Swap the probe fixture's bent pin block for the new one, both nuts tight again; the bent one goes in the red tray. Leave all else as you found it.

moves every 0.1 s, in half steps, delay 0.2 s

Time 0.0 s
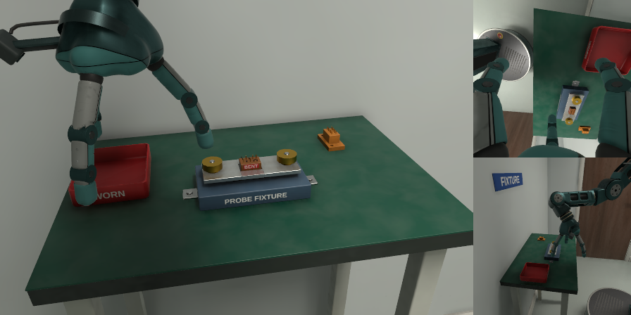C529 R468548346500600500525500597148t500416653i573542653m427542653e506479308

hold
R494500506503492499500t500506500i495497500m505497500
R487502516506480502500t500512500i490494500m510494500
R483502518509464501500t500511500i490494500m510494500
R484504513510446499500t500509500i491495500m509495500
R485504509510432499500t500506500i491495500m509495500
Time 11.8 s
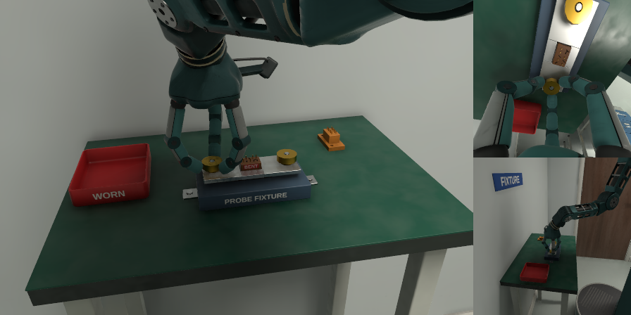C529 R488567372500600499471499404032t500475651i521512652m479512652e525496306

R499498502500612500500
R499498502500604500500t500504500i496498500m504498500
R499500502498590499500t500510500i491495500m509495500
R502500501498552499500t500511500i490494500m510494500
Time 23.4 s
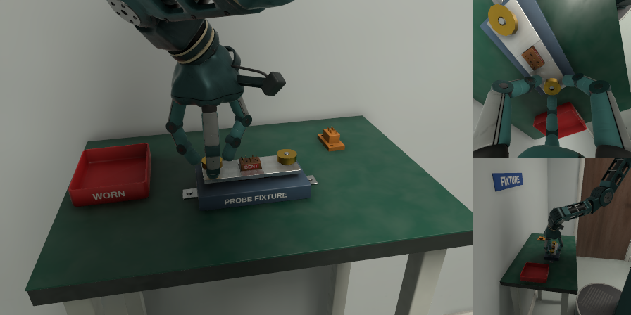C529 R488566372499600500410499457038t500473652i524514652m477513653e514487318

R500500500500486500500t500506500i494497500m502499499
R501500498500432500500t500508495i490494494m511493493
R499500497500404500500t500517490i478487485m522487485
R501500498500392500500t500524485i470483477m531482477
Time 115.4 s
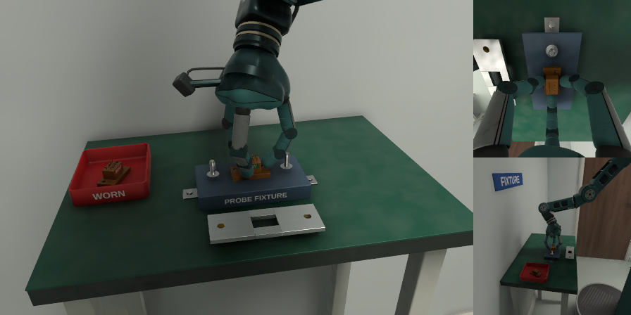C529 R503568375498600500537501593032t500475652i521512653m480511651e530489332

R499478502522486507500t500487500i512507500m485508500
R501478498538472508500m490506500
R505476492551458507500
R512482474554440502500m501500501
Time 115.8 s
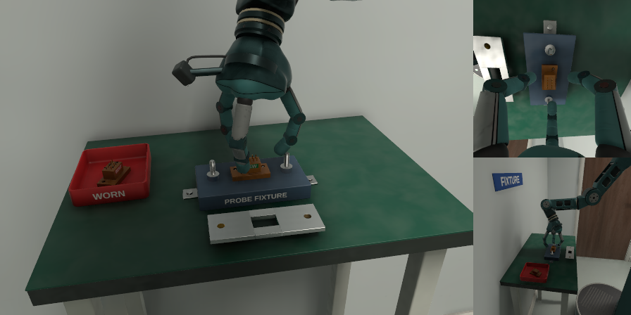C529 R503563376493599515527488596069t500459652i536521653m461523652e533496322

R522490455548426493500m504498501
R529494445537414484500m504498500
R529496445528406475500
R526498450516402468500
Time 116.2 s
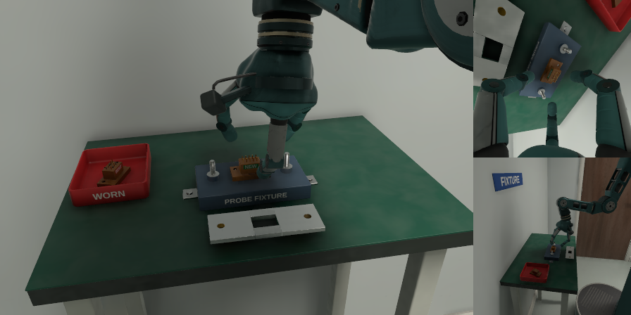C529 R507560368481589541475455586069t500458652i537521653m462522653e539505299

R523498458506400461500
R519498464498404460500
R516500468489412459500
R516504472483424460500
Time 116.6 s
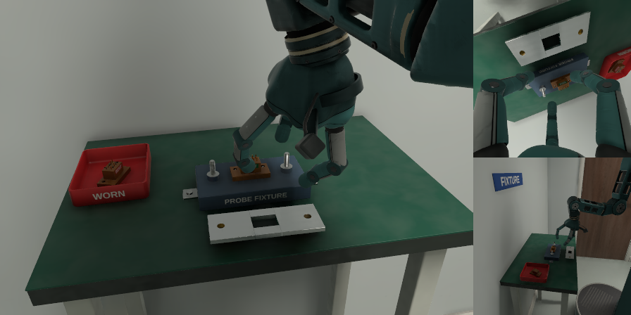C529 R512560358477593530415466540069t500458652i537521653m463521652e542507290

R515510474478436464500
R511516476477450470500
R509522479478462476500
R504524486485478483500
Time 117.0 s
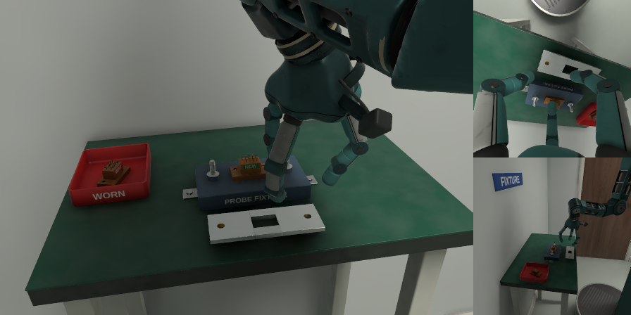C529 R516561352491599510400491500069t500458652i537521653m463521652e540507291

R502522494494492494500
R501516498
hold
R500500500500500500500
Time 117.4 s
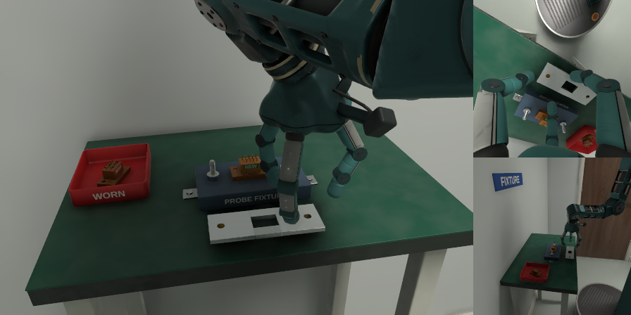C529 R517567349500600500401500486069t500458652i537521653m463521652e538506293

hold
hold
R500504500
R500508500
R500516500500502500500
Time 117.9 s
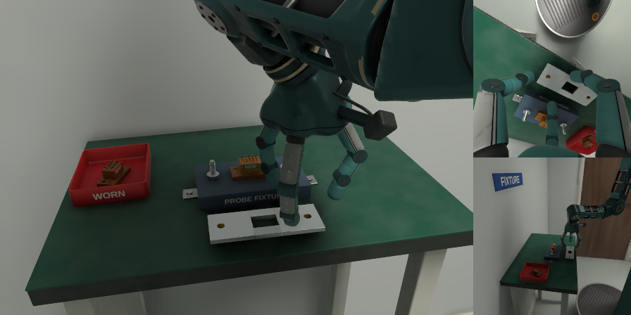C529 R517567349500600500401500486069t500458652i537521653m463521652e538506293

R498524499
R498528499
R499526502t500503500i497498500m502499500
R499520502t500508500i492496500m507496500
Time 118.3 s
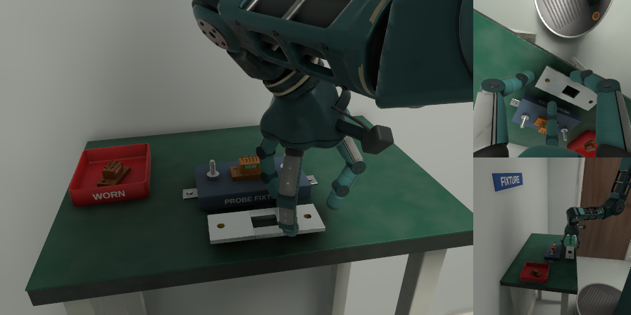C529 R517571349500600500401500487069t500458652i537521653m463521652e538506293

R500512500t500512500i489494500m510494500
Rt500512500i489494500m510494500
Rt500500499i498499499m501499500
Rt500503498i490494496m509495497
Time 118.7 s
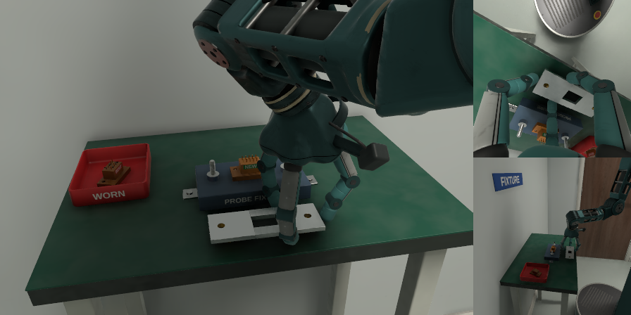C529 R516575349500600500401500487054t500468653i531518654m468518653e537506294

Rt500509496i483490492m517490493
Rt500513495i479488491m521488491
Rt500512496i480489492m520489492
Ri480489492
Ri480489492
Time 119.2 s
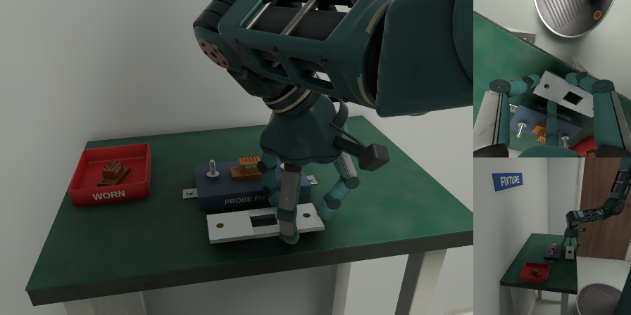C529 R516575349500600500401500487051t500469651i530517652m469518652e537506294

Rt500510497i480489492m520489492
Ri480489492m520489492
R500498500
R500492500i479489492m520489492
R500482500i479490492m520490492
R500466500t500509497i479490492m521490492
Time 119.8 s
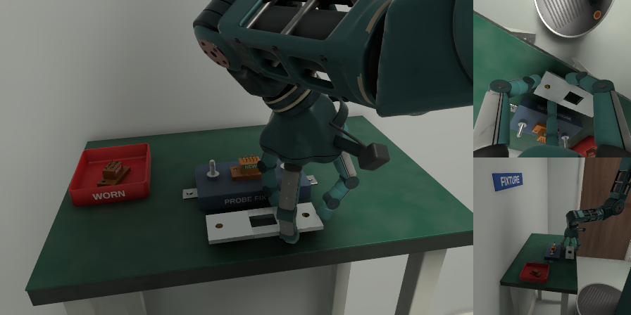C529 R516574349500600500401500487050t500470651i530517652m469518652e537506294

R501454503i479490492m521490492
R499450516i479490492m521490492
R496456531i479490492m521490492
R493470551i479490492m521490492
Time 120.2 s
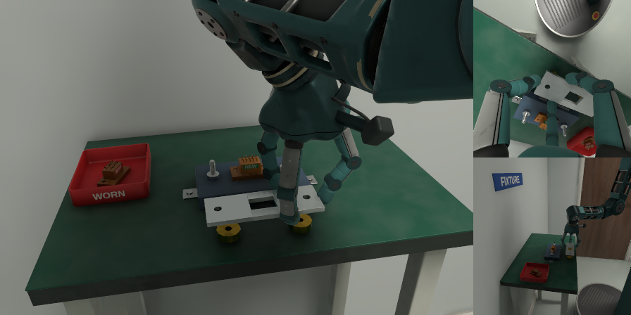C529 R516565350500600500401500487050t500471651i530517652m469518652e537506294

R493484565i478491492m521490492
R491494575i478491492m521490492
R490500577i478491492m521491492
R492502567i478491492m521491492
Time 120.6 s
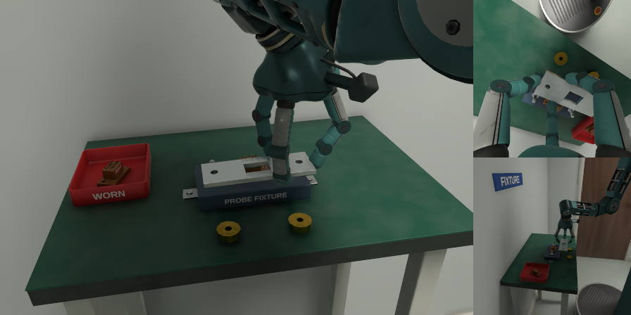C529 R515561364500600500401500487050t500471651i530517652m469518652e532503305

R493504551i478491491m522491492
R496504528i478491491m522491491
R498504513i478492491m522491491
R499502504i478492492m521491492
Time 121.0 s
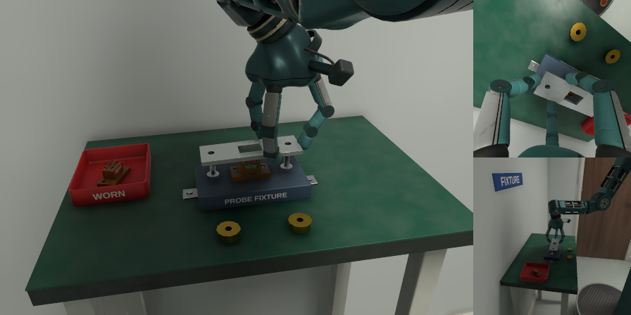C529 R513562375500600500401500487050t500471651i530517652m469518652e528498315

Ri478492492m521492492
Ri478492492m521492492
Ri478492491m522492492
Ri477492492m522492492
Rt500508497i477493491m522492492
Ri478493491m522492492
Ri478493492m522492492
Ri478493492m522492492
R502500501i477493492m522492492
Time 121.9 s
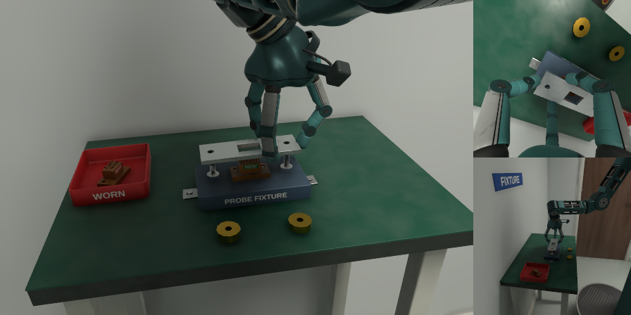C529 R513562376500600500401500487050t500471651i530517652m469518652e527498316

R502502501501498503500t500508498i477493492m522492492
R500504500i477493492m522493492
R500508500501500503500i477493492m522493492
R500510500501500503500i477493492m522493492
R502510501501498503500i477494492m522493492
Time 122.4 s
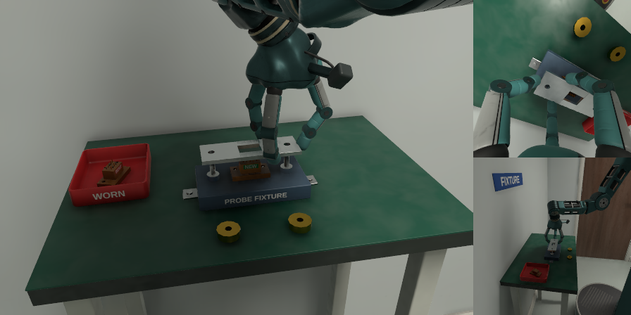C529 R513563376499600501401499486050t500470651i530517652m469518652e528498315

R502510501i477494492m523493492
R500510500499500502500t500507498i477494492m523493492
R500506500i477494492m523493492
R499502502i477494492m522493492
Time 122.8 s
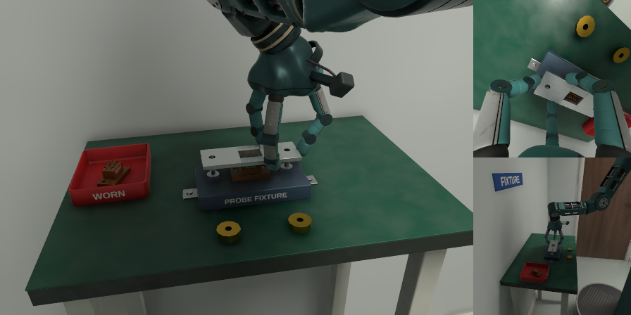C529 R513566376497600500401497485050t500470651i530517652m469518652e528498315

R500502500i477494492m522493492
R500500500i477494492m523493492
Ri477494492m523493492
Ri477494492m523493492
Ri477494492m523493492
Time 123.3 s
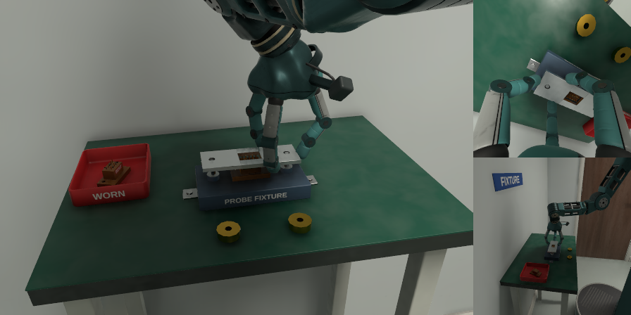C529 R513566376497600500401497485050t500470651i530517652m469518652e528498316

Ri477494492m523493492
Ri477495492m523493492
Ri477495492m523494492
Rt500506498i477495492m523494492
R500502500i477495492m523494492
R500504500501500498500i477495492m523494492
R500508500i477495492m523494492
R500510500501500498500i477495492m523494492
R500514500i477495492m523494492
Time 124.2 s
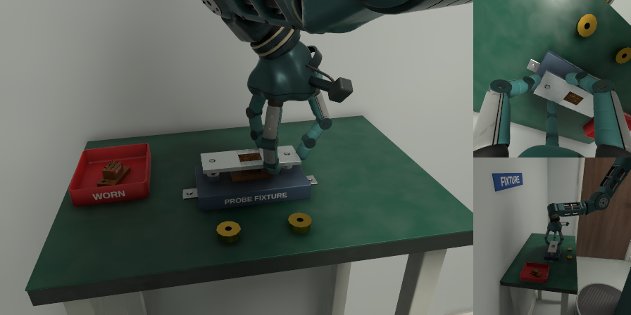C529 R513568376498600501401498485050t500470651i530517652m469518652e528498316

R498514499i477495492m523494492
R498510499i476495492m523494492
R500506500t500504498i483494494m517494494
Rt500501500i494499499m506498499
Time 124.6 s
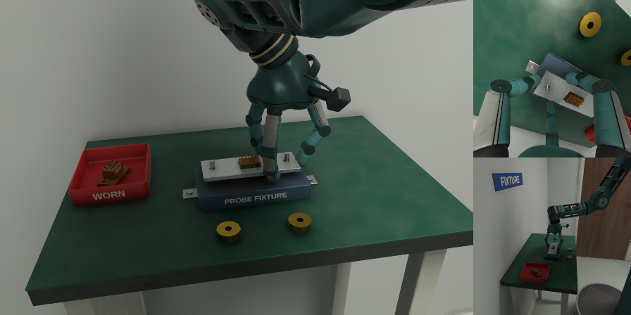C529 R513570376499600501401499485050t500470651i530517652m469518652e527498316

Rt500499500i501500500m499500500
R501502498t500499500
Rt500498500i501501500m499501500
Rt500498500i502501500m499501500
R500500500t500493500i505503500m496503500
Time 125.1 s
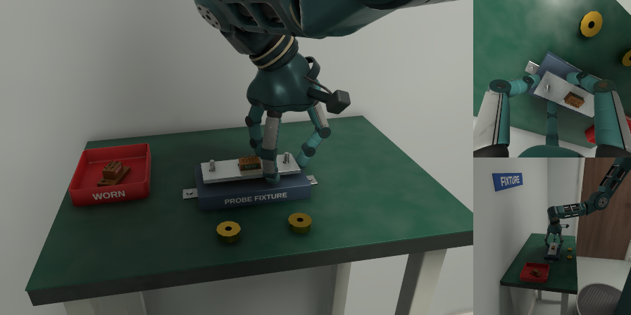C529 R513571376498600501401499485054t500469651i532518652m467519652e527498316

Rt500492501m495503500
Rm497502500
Ri501500500m501500500
hold
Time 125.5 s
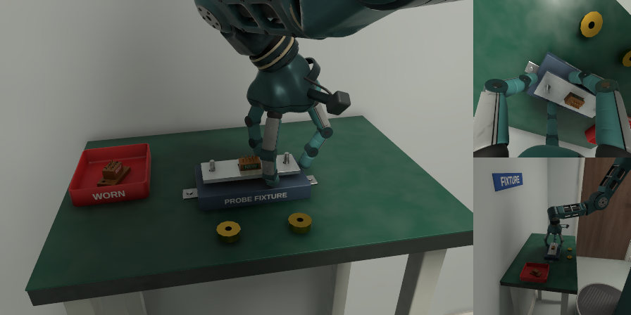C529 R513571376498600501401499485064t500462652i535520652m464521652e527498316

Rt500499500
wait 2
R500490500t500506500i495497500m505497500
R501478498t500512500i490494500m509495500
R502464489499498497500t500511500i490494500m510494500
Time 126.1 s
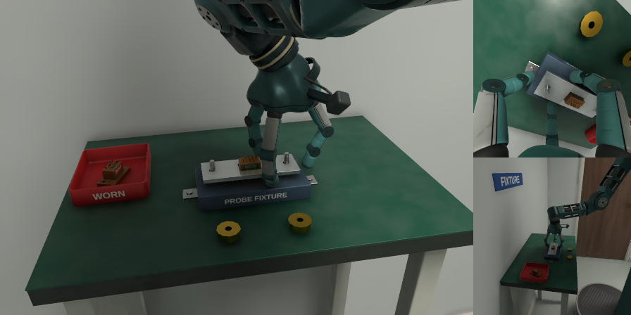C529 R513571376498600501401499485066t500459652i536521652m464521652e527498316

R503456473498494499500t500503499i496498499m504498499
R506460447500484500500t500507498i490494497m510494497
R512474419500478500500t500501500i499500500m501500500
R514494406498474499500t500505499i494496498m506497498
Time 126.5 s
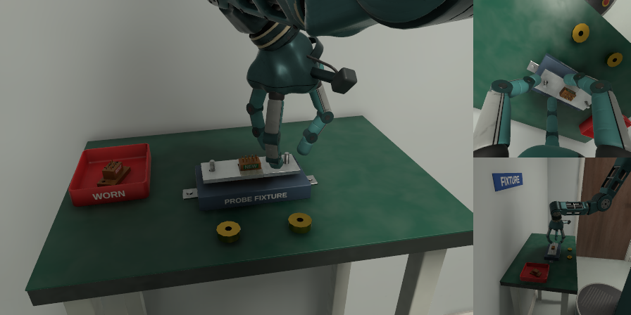C529 R514563372499600501402499482045t500470652i527515652m473515652e529499313

R514512406498474499500t500499501i502501501m498501501
R510528430498480499500t500503499i496497499m504498499
R506538458498488499500t500498501i502501502m498501502
R502534482i502501501
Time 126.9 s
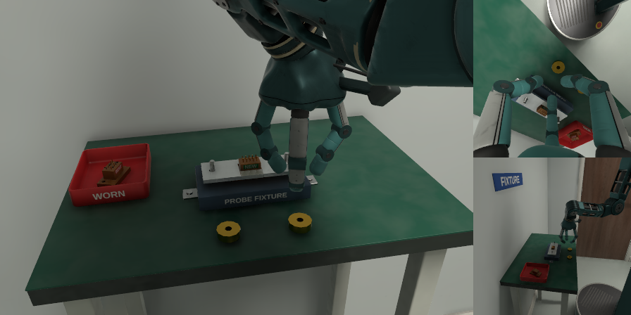C529 R517563351500600500407500463036t500474652i522513651m477513651e539506291

R501526496500498500500
R499514502
hold
hold
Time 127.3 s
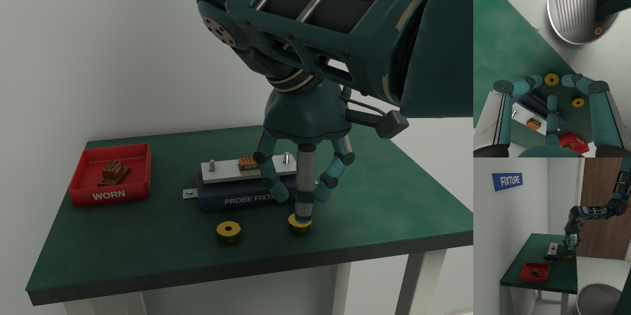C529 R517569349500600500408500460039t500472652i524514652m476514652e540507289

hold
R500500500
hold
hold
R500502500500494500500
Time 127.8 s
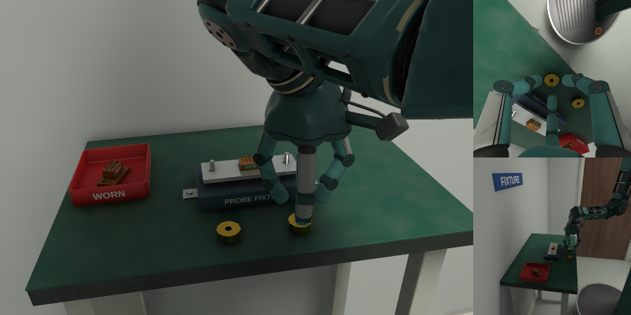C529 R517569349500600500408500460039t500472652i524514652m476514653e540507289

R499506502500486500500
R499514502500482500500
R499522502500480500500
R500526500500484500500
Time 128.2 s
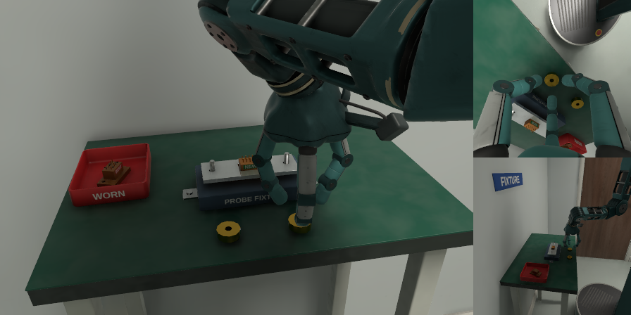C529 R517570350500600500411500454039t500472652i524514652m476514653e541507289

R500526500500490500500t500502500i498499500m503499500
R500520500t500508500i493496500m507496500
R502512501t500512500i490494500m511494500
Rt500512500i490494500m510494500
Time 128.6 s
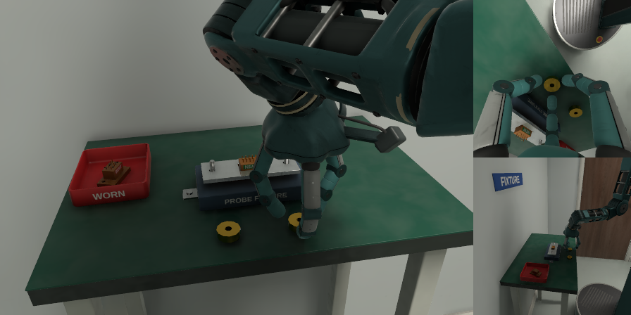C529 R517575350500600500416500445037t500473652i523513652m477513653e541507288

Rt500501499i497498498m503498498
R500502500t500505496i490494494m510494493
Rt500512492i483490489m517490488
Rt500515492i481489488m520489487
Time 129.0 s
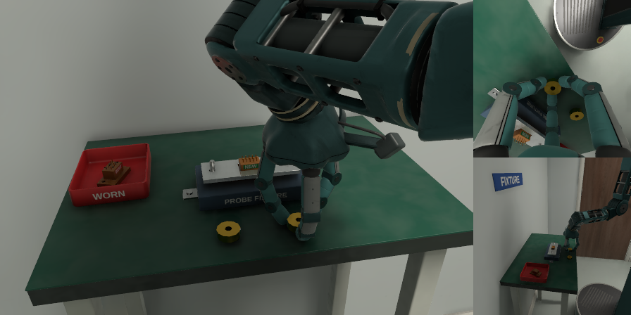C529 R517576350500600500416500445026t500479653i519511653m482510653e541507288

hold
Rm520488488
Ri481489489
Rm521488487
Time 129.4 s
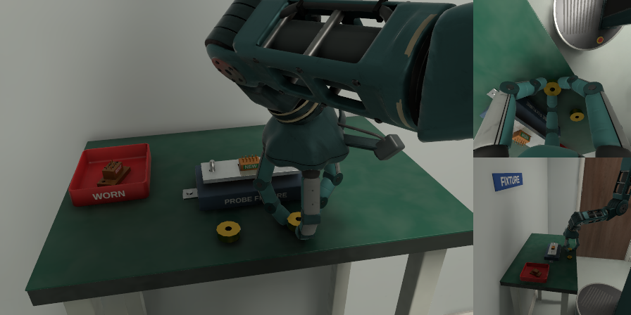C529 R517577350500600500416500445023t500481651i517510651m483510652e541507288

Rt500515493i480489488
R500498500t500515492m522487486
R500488500
R500476500
R500456500500498500500
R501440503500494500500
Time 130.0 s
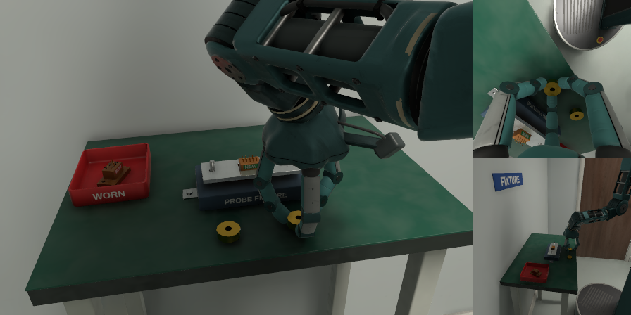C529 R517575350500600500416500445023t500481651i517510651m483510652e541507288

R499438516500482500500
R500448533498464499500
R498468554498442499500
R497486570500424500500
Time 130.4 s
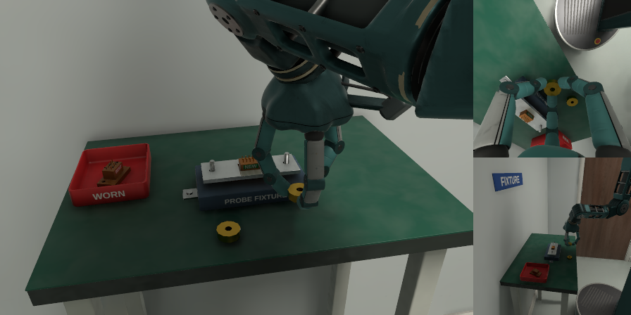C529 R517563352500600500422500437023t500481651i517510651m483510652e542507288

R497496577502414501500
R497500577502414501500
R499504567502428501500
R499508552502444501500
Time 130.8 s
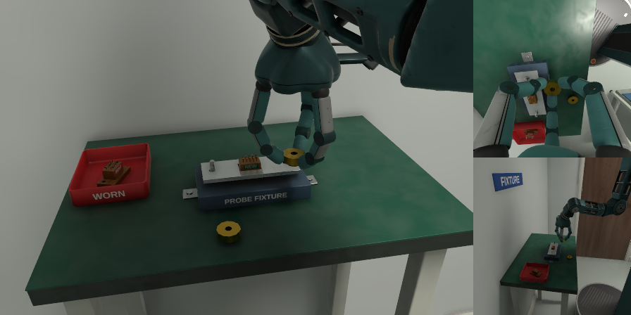C529 R516560367500600499469499405023t500481651i517510651m483510652e541506293

R499510531502466501500i479489487
R498508513502484501500
hold
R500500500
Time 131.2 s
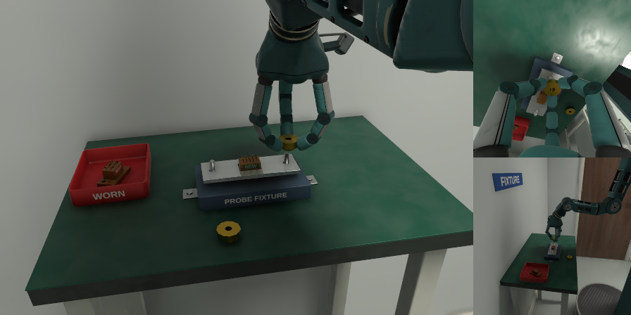C529 R516562377500600500504500400023t500481651i517510651m483510652e540506298

Ri479489488
Ri479489488
Ri479490488
Ri479490488
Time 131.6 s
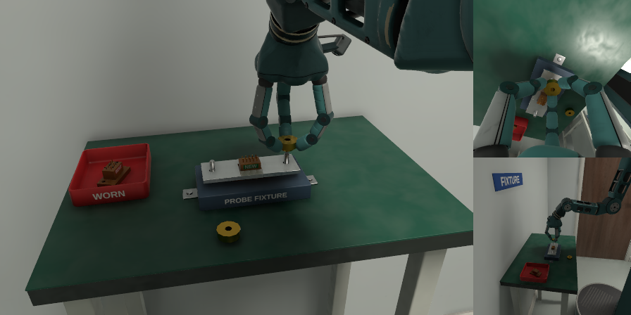C529 R516562377500600500505500400023t500481651i517510651m483510652e540506298

Ri479490488
Ri479490488
Ri478489487m524486485
R500504500t500516492i477488486m524486484
R498506499i477488486
R498506499i477488486
R500508500i477488486
